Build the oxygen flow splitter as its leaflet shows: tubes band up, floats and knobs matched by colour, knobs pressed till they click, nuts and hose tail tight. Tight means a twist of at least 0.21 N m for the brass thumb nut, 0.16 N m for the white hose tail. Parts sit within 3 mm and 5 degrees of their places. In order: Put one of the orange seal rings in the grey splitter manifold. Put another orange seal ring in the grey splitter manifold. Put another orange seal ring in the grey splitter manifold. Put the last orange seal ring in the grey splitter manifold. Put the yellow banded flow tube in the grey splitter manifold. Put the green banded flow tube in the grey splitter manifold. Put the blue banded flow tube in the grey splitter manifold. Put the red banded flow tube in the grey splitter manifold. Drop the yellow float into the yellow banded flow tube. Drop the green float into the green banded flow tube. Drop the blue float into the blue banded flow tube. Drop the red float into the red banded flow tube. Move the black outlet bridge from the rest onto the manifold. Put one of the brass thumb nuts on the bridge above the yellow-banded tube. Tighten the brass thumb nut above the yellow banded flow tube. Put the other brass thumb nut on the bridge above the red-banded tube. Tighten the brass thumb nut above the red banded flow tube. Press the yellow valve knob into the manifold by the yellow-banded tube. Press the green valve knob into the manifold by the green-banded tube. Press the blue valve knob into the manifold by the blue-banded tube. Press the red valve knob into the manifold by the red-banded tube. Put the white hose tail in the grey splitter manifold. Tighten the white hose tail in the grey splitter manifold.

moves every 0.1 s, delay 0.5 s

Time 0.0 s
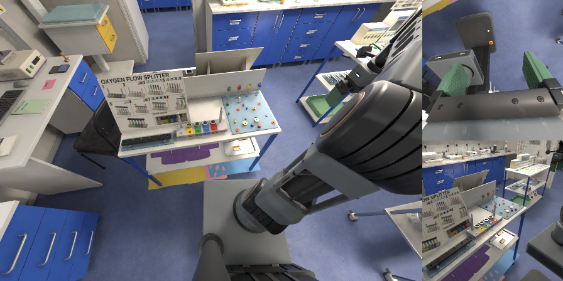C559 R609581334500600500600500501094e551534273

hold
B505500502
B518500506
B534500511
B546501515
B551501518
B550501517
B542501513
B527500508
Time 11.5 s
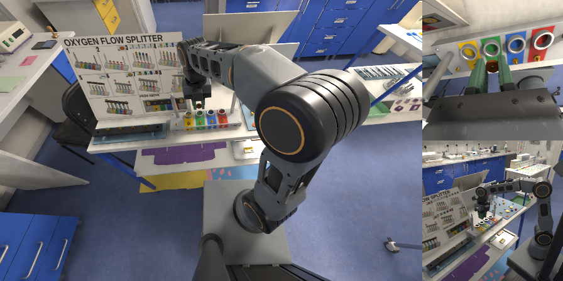C559 R490604353501600500599500511020e532536282

R501504502
R501507503
R500508503
R500505501
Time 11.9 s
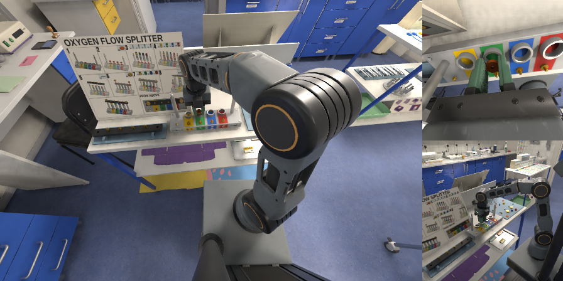C559 R490610353500600500599500511020e531536283

hold
hold
R500500500
hold
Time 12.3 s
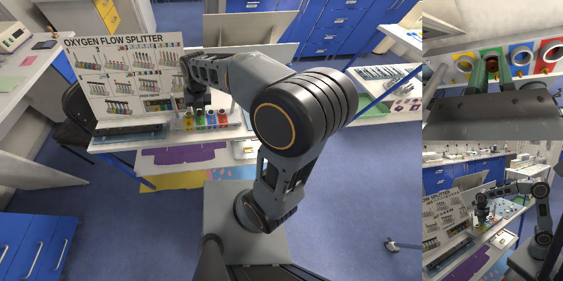C559 R490612354500600500599500511020e531537284

R500500500500500500508
hold
hold
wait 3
R500490500
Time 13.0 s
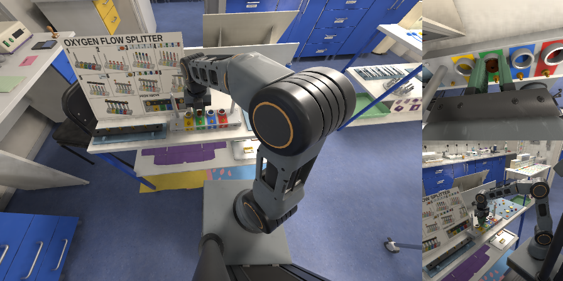C559 R490613354500600500599500511020e531537284

R502477500500500500509
R506463499
R512455498
R520452498
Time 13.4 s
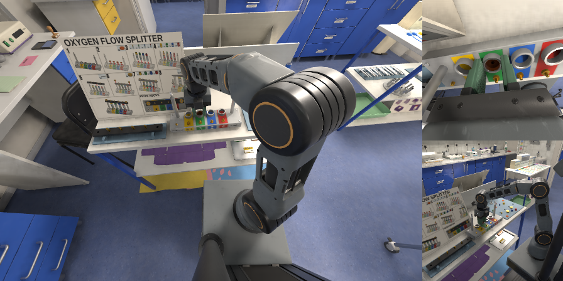C559 R490613354500600500599500511028e531537284

R528455497
R536462496
R542468495
R548480495
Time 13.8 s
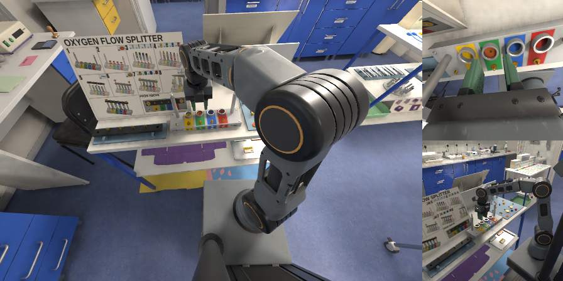C559 R493599354500600500599500511037e534535280

R551493494
R550510494
R546524494
R540535496
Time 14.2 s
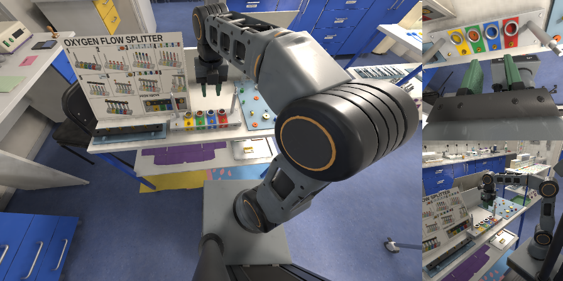C559 R505584352500600500599500511037e538534275

R536541496
R534544496
R532544496
R528541497
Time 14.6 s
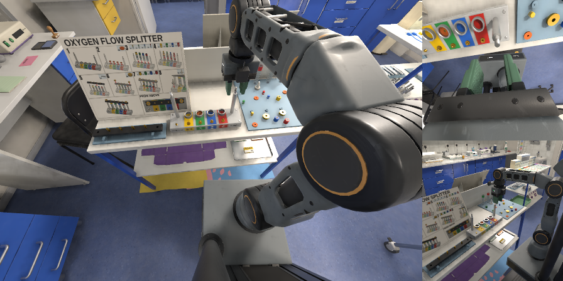C559 R527585349500600500599500511037e543533266

R523536497
R516527498
R509519499
R504510500
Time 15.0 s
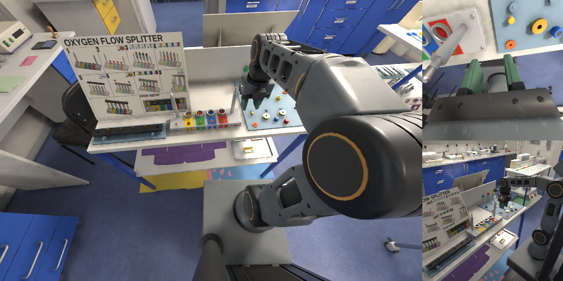C559 R540600348500600500599500511037e543533264

hold
hold
hold
R500507501
